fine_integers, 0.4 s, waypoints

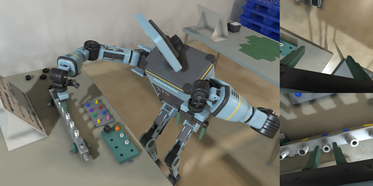R 614 -360 103, -1 0 -100, 27 96 0, 33. L 382 290 257, 0 1 -100, 0 100 1, 110. Base. Camera 1110 589 994, -62 -51 -60, -68 73 8
61404,-35966,10266,-4238,-31054,-16,3306,38171,29039,25668,0,-31397,-87,11000,0,0,0

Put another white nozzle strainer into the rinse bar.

59950,-30998,12841,-4224,-31058,-28,3307,38166,29046,25669,0,-31397,-87,11000,-1,-1,-1
